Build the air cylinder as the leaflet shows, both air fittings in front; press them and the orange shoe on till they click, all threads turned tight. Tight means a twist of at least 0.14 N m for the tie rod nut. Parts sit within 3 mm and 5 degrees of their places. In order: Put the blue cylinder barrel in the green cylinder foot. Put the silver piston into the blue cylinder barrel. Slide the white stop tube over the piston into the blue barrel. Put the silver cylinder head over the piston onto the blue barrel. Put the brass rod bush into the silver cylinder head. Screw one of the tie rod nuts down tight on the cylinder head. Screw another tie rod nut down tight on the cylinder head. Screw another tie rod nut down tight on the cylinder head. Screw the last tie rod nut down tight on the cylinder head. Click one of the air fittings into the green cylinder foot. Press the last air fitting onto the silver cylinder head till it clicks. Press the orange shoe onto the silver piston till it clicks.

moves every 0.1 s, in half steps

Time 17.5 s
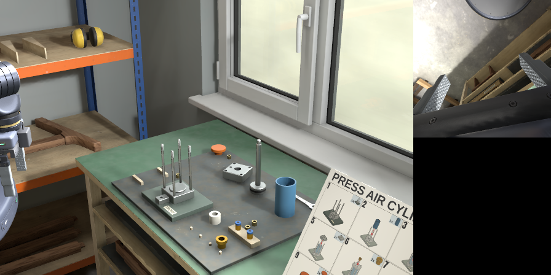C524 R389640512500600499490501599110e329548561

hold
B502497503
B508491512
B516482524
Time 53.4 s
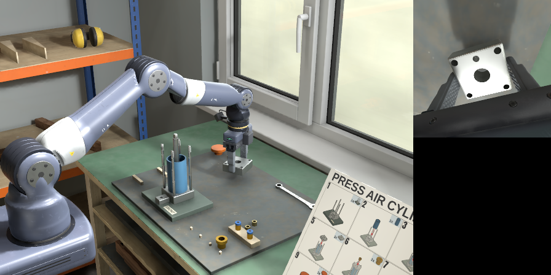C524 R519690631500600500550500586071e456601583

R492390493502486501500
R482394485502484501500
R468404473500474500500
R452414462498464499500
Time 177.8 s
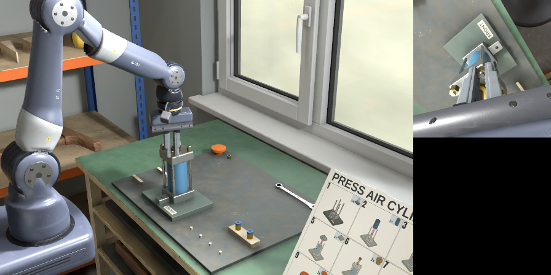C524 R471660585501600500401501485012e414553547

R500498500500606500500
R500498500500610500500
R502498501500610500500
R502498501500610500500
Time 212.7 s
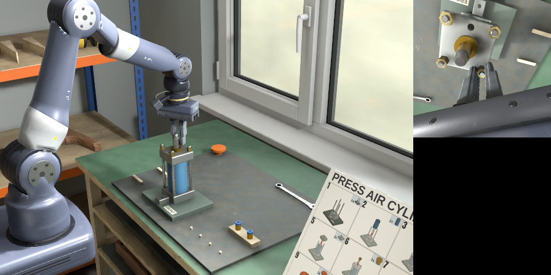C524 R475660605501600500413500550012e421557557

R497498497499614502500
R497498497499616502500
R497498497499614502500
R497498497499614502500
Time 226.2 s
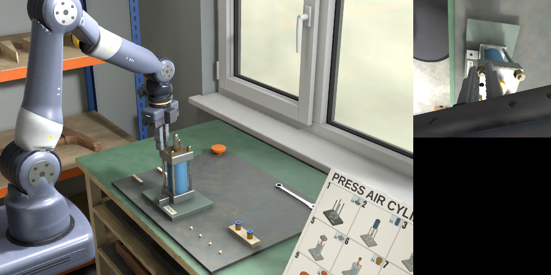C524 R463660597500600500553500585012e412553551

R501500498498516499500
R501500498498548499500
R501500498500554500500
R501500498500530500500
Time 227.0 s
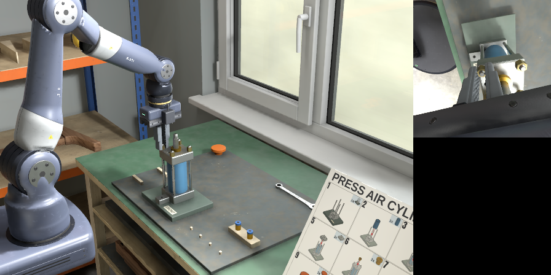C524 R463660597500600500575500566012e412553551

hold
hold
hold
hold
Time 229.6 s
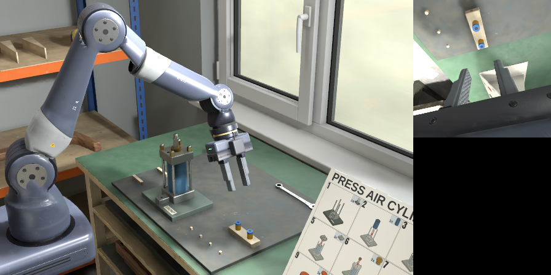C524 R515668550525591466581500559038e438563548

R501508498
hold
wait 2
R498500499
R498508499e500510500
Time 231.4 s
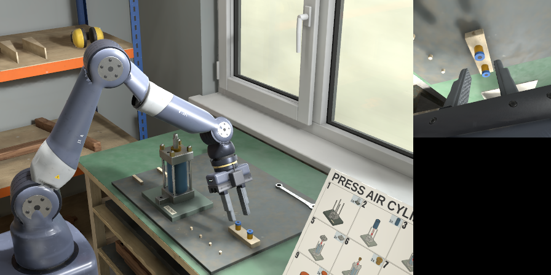C524 R516689550525591466581500559038e439583548

hold
hold
R498516499
R497530501
R499534504
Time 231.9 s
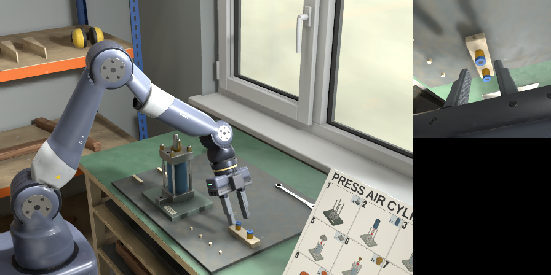C524 R515692550525591466581500559038e440584549

R499532504
R497520501
hold
R498500499500500500500
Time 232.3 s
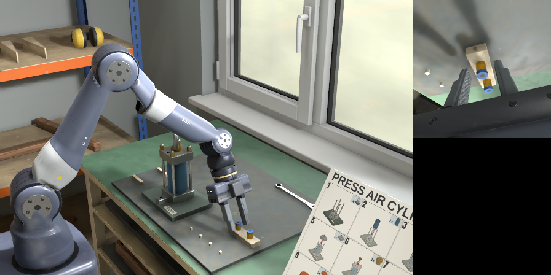C524 R515697550525591466581500559038e443586550

hold
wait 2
R501498498500500500462
hold
R498498499
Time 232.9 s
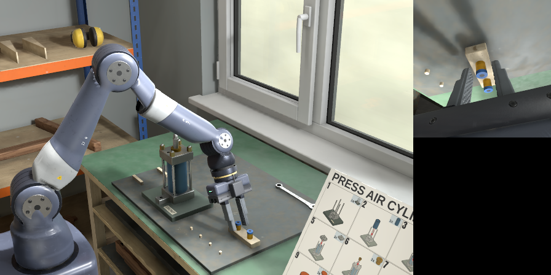C524 R515697550525591466581500559027e443586550

hold
hold
hold
R500488500
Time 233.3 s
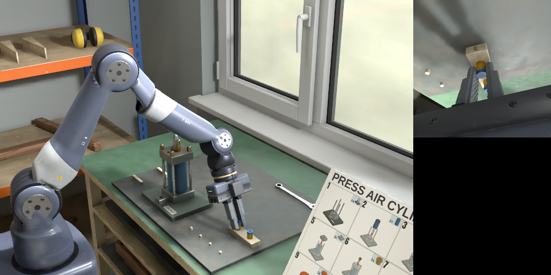C524 R515697550525591466581500559014e443586550

R500470500500498500500
R500442500500492500500
R500416500500482500500
R491404507500474500500
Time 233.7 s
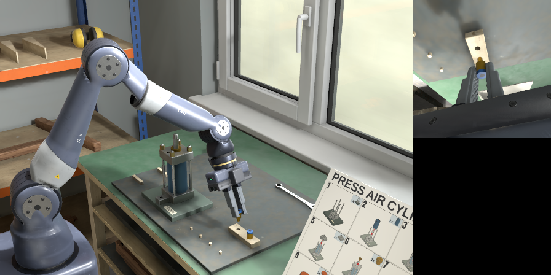C524 R515685551527591468576500565014e436581547

R474406518500470500500
R456414530500464500500
R444428540500454500500
R433436547500448500500
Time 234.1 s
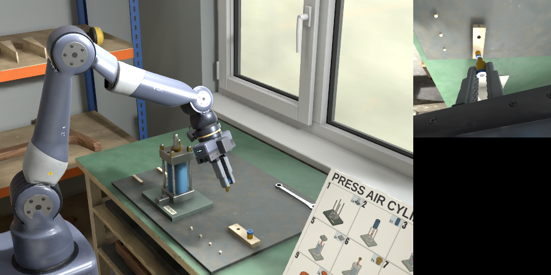C524 R507666557536590477554500584014e418573542

R429444550499450502500
R427446551499452502500
R425448550502454501500
R425448550502454501500
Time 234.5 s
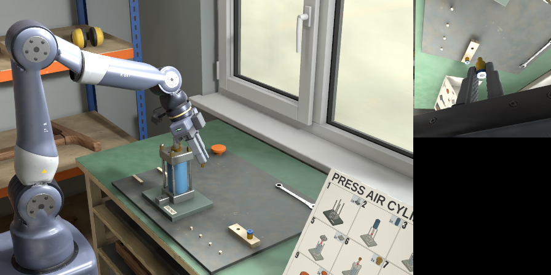C524 R491654568542590491520501598014e399569535

R425448550501454503500
R424452552499452502500
R421456555500448500500
R424484552502448501500
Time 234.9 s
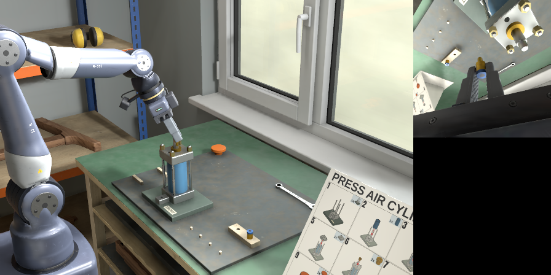C524 R474643580542590506483501599014e385569526

R433528545501450503500
R450568534501460503500
R473590520502474501500
R488602508500484500500
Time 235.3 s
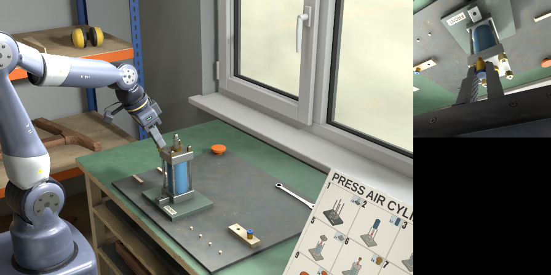C524 R463656588538591519454501589014e384569524

R495604502500490500500
R498602499500490500500
R501598498500490500500
R501588498500492500500
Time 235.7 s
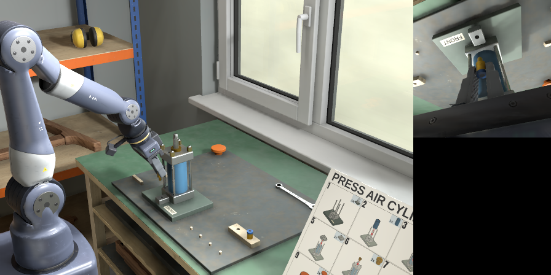C524 R462678588536591522447501585014e395568534

R498566499500494500500
R498540499
hold
hold
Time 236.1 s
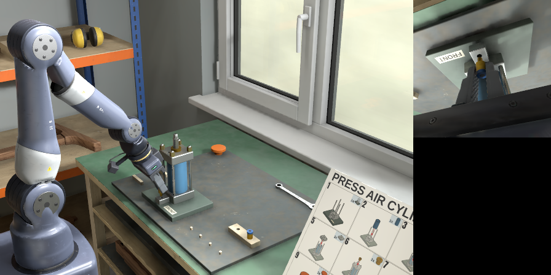C524 R462688588536591523445501583014e402569540

hold
R501500498
R501502498
R502504501
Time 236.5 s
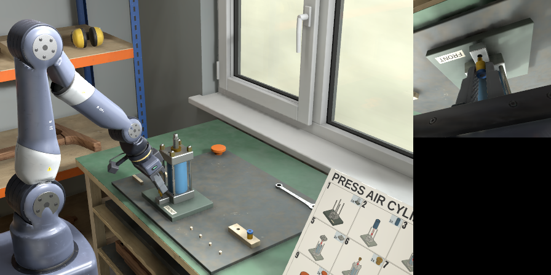C524 R462689588535591523445501583014e402569540

R502506501
R502506501
R501504498
R501504498
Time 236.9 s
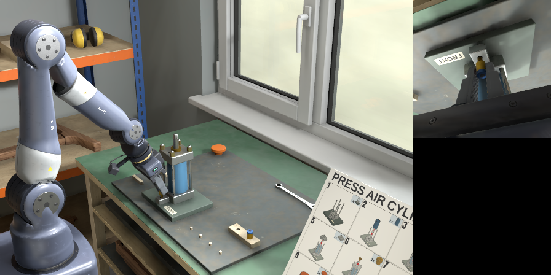C524 R462690588535591523445501583014e403570542

R500506500
R500506500
R501504498
hold
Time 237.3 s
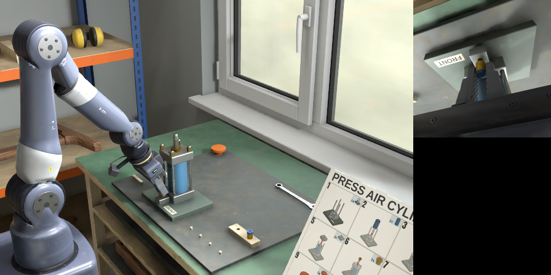C524 R462691588535591523445501583014e404570542

hold
R501506498
R501514498
R502516501
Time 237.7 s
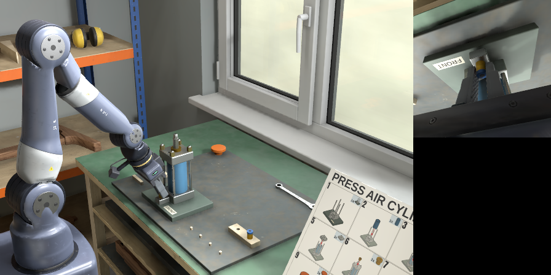C524 R462693588535591523445501583014e405570543

R502512501
R504516501
R506520502
hold
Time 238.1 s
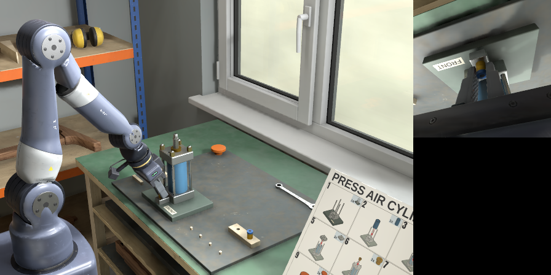C524 R462693588536590523445501583015e406570544

R506520500
hold
hold
R504514500
R503508499
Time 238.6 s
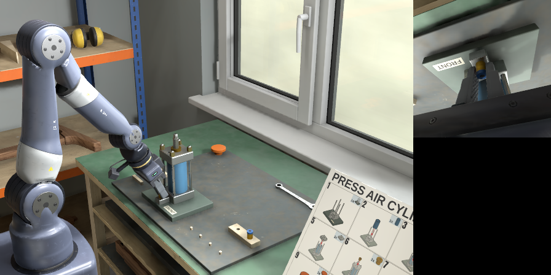C524 R462693588536590523445501583014e406570544

R501502498
R499496497
hold
hold
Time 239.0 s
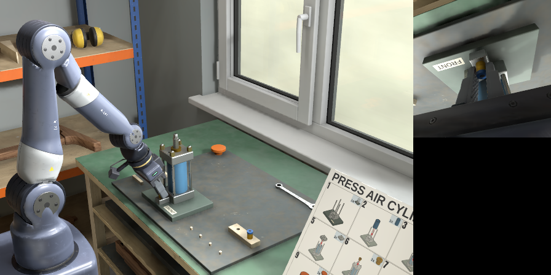C524 R462693588535591523445501583014e406570544

R501494498500500500524
hold
hold
hold
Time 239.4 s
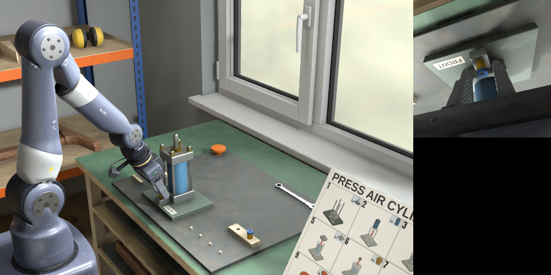C524 R462692588536591523445501583037e405570543

hold
hold
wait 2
R498496499
R498480499
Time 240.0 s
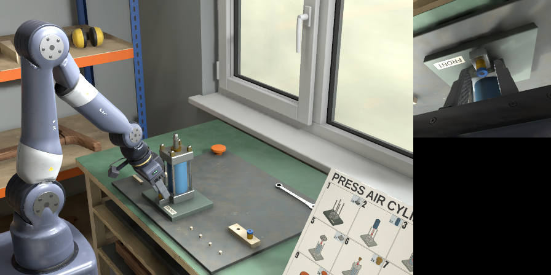C524 R462692588535591523445501583038e405570543

R500458500
R500428500
R500406500
R500398500
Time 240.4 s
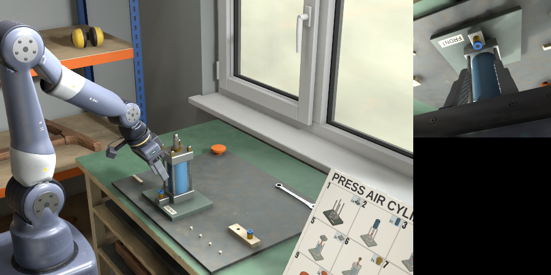C524 R462674588536591523445501583038e394568533

R503398499
R512398492
R522406483499498502500
R546438464495498507500
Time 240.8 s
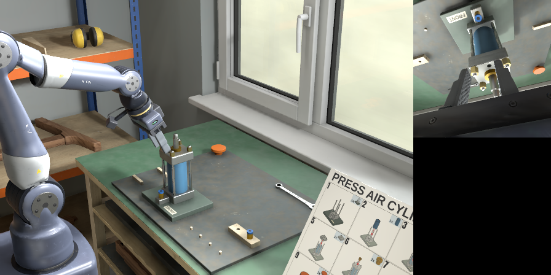C524 R465653585534591523444501583038e384569525

R568472447491498513500
R579502438490498515500
R579520438491500513500
R580528437491500513500
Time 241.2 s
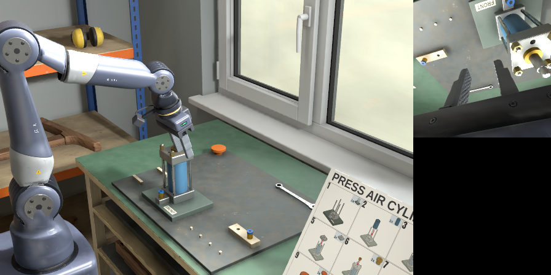C524 R482654572523596516443500582038e394568532

R578528436491498513500
R578528436491498513500
R578528438489498511500
R578528436489500511500
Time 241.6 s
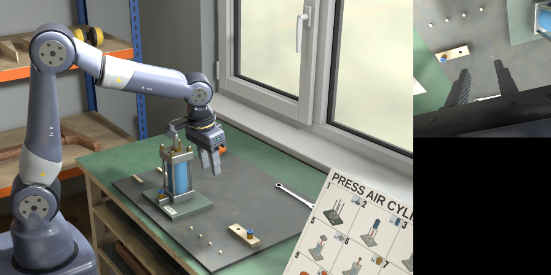C524 R499660558513599510442500581038e413571536

R578526436489500513500
R578526438491498513500
R575530439491498512500
R566544444492498510500
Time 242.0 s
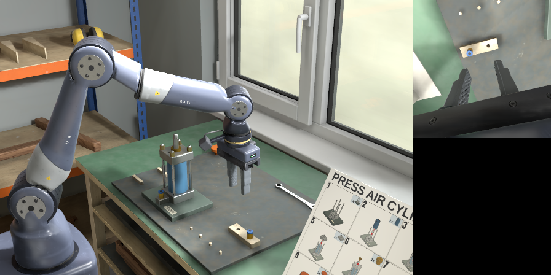C524 R516667544503600503441499581038e434579536

R553562456493500508500
R529584475494500504500
R507592492
R498578499
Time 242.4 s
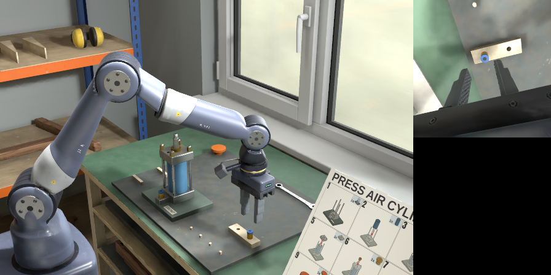C524 R522685540499600500441500580038e447587535

R497554501
R497526501
hold
hold
hold
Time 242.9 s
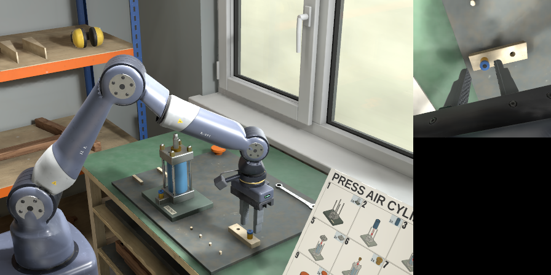C524 R522690540500600500441500580038e450589535

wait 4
R497508501
R497520503
R496524505
R497522503
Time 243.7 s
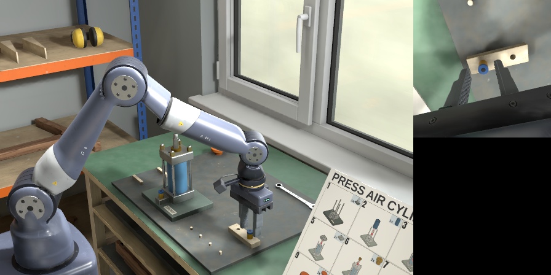C524 R522694541500600500441500580038e451590536

R497514501
hold
hold
hold
R498498499500500500462
